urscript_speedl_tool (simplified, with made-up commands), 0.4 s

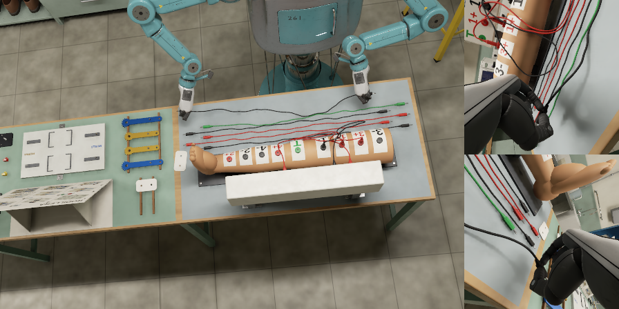R -426 1759 764, -38 92 -5, -5 -8 -100, 1, tips 18 35 106, 18 57 107, 6 45 64. L 292 1760 797, 44 90 -3, 6 1 100, 1, tips 17 -35 106, 18 -57 108, 6 -44 64. Base. Camera 1808, -12 94 31, 99 13 0

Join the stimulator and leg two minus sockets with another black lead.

right: speedl(in_tool([0.065, 0.051, -0.104, -0.20, 0.44, 0.53]), a=5)
right: rq_move(255)
right: set_thumb([0.000, 0.000, 0.000])
right: set_index([0.000, 0.000, 0.000])
right: set_middle([0.000, 0.000, 0.000])
left: speedl(in_tool([0.031, -0.079, -0.153, 0.24, 0.07, 0.42]), a=5)
left: rq_move(255)
left: set_thumb([0.000, 0.000, 0.000])
left: set_index([0.000, 0.000, 0.000])
left: set_middle([0.000, 0.001, 0.002])
set_base([0.000, 0.000, 0.000])
